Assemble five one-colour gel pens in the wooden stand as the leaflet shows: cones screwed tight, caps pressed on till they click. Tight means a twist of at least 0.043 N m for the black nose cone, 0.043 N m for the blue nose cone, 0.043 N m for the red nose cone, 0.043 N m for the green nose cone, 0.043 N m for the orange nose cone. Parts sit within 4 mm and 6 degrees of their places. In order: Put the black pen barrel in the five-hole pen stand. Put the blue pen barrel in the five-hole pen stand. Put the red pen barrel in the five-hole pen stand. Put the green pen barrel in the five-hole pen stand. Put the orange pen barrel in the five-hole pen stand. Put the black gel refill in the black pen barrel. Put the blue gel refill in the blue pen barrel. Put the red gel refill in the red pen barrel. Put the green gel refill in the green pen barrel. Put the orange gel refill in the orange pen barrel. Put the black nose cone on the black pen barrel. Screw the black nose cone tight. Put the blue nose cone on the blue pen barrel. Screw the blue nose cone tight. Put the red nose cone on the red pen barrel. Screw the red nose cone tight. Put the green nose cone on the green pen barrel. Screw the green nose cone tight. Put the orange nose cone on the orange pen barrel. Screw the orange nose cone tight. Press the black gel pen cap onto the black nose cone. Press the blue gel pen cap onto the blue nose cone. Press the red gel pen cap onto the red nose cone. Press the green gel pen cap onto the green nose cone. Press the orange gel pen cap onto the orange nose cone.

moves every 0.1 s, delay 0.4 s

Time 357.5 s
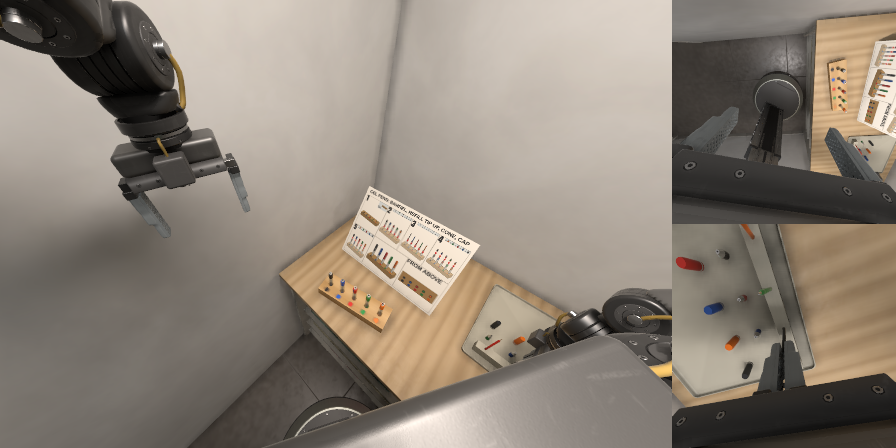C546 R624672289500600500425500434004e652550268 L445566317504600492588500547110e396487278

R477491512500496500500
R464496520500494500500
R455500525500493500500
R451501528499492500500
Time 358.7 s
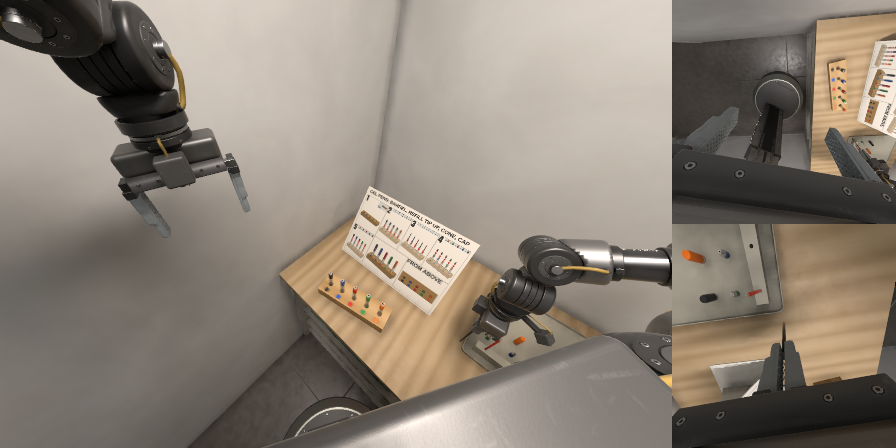C546 R588662310500600500440500420004e640569299 L445566317504600492588500547110e396487278

R454488528500491500500e452479548
R453486527500491500500e449473544
R452485526500491500500e448470539
R452484526500492500500e449475532
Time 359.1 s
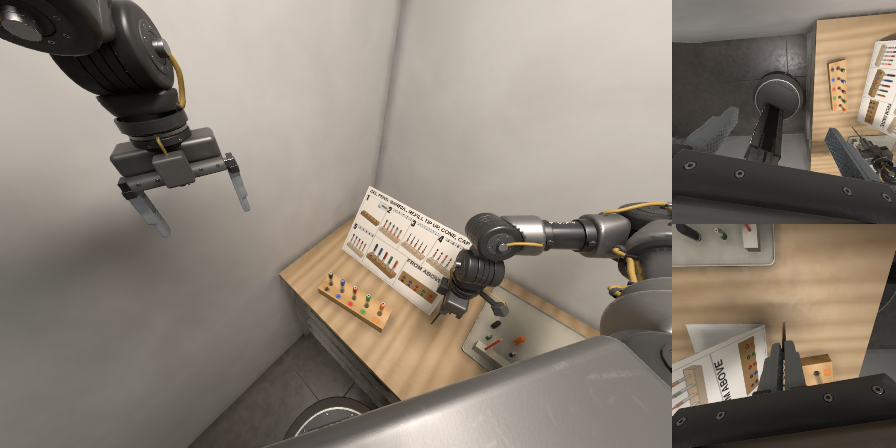C546 R569659322500600500450500414004e623569321 L445566317504600492588500547110e396487278

R453485525500492500500e452483525
R453485524500492500500e452482522
R452483523500492500500e449477518
R451483522501492500500e452479515
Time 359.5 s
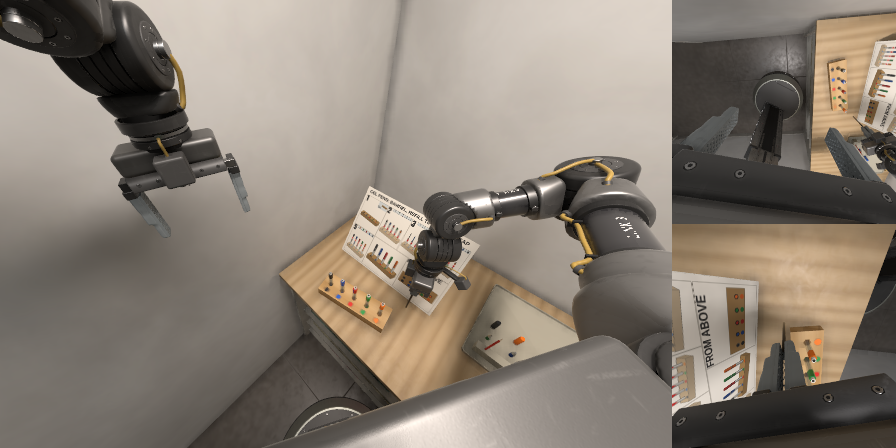C546 R550654333500600500461500408004e602559338 L445567317504600492588500547110e396487278

R450484521501492501500e452485510
R449486521500492501500
R449487520500492500500
R449488519500491500500
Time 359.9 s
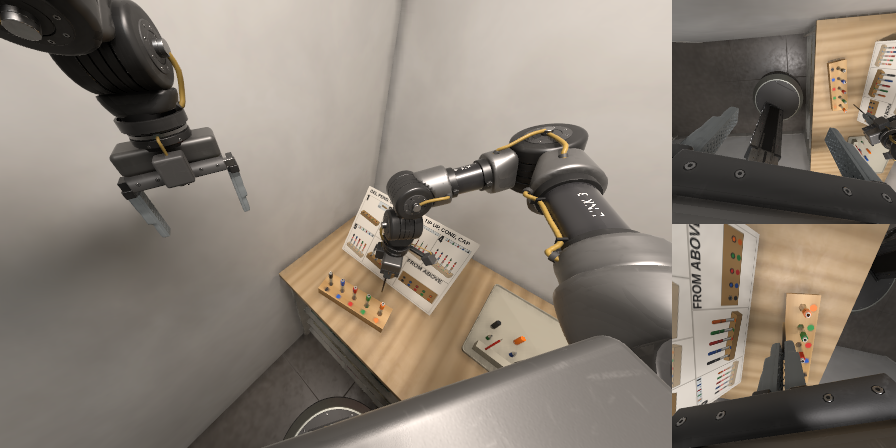C546 R530647343501600500472500404004e582551345 L445566317504600492588500547110e396487278

R450492517500492500500
R460500513501493500500
R471506509501494501500
R486506504
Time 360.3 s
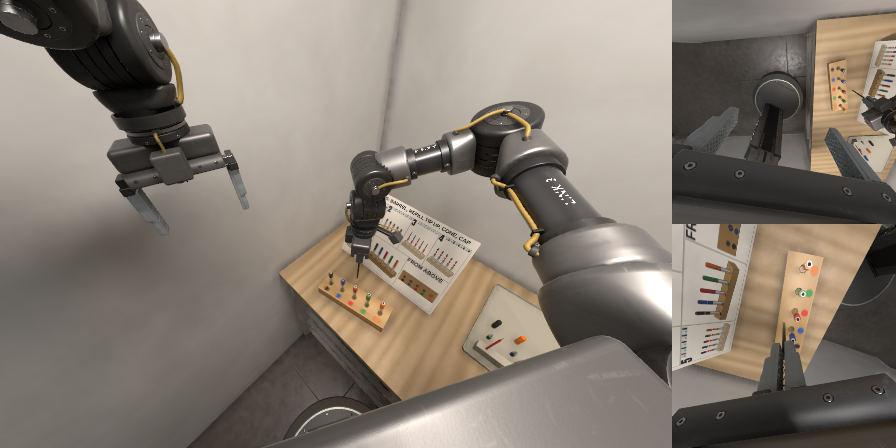C546 R510640352501600500483500401004e562546348 L445565317504600492588500547110e397486278

hold
R501501500
R501500500500500500500
R500500500
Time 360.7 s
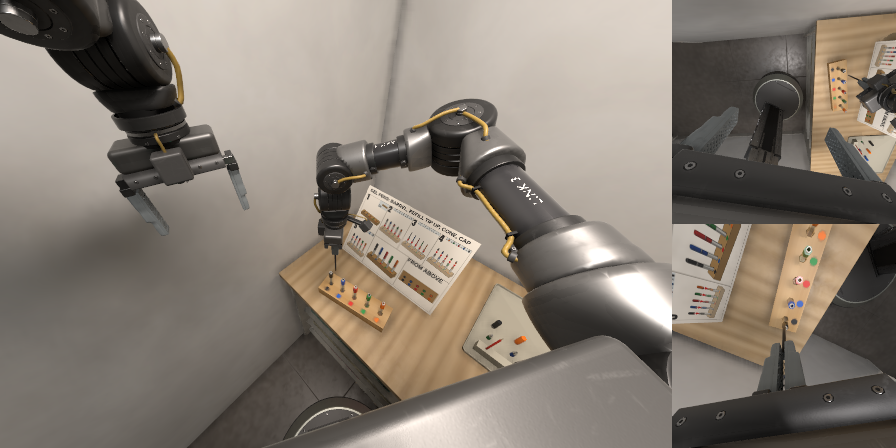C546 R496640356501600500492500400004e551546347 L445565317504600492588500547110e397487278

R498502499
R495506499
R495507499
R498506499
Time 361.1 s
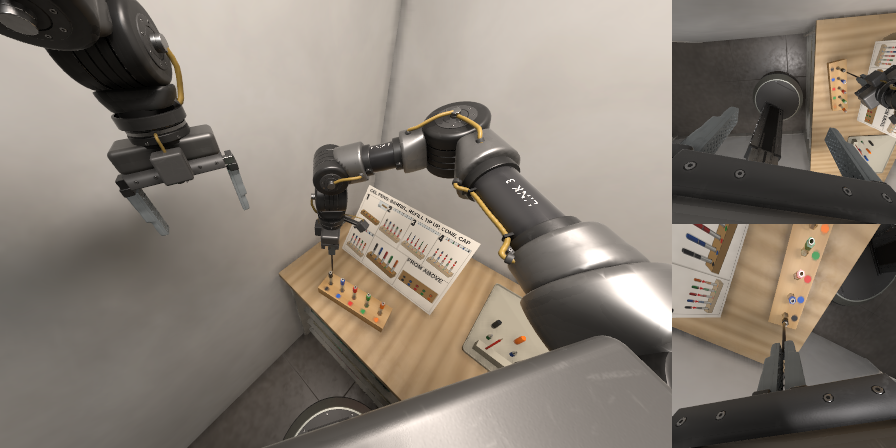C546 R494640357500600500493500400004e549547347 L445565317504600492588500547110e396487278

R500504500
R501504500
R500503500
hold
